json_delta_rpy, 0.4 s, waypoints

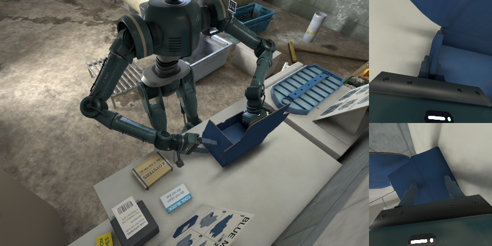R 502 -147 71, 50 81 -32, -29 -20 -94, 68. L 551 113 28, 41 -1 -91, -7 -100 -1, 9. Base. Camera 803 -549 802, -49 41 -77, 60 80 4

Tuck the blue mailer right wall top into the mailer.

{"right": {"position": {"x": 17.3, "y": 21.6, "z": 16.6}, "rotation": {"roll": -13.4, "pitch": 1.4, "yaw": 0.4}, "grip": 0.70}, "left": {"position": {"x": -0.1, "y": 0.2, "z": -8.0}, "rotation": {"roll": 0.5, "pitch": -1.6, "yaw": -0.4}, "grip": 0.00}}
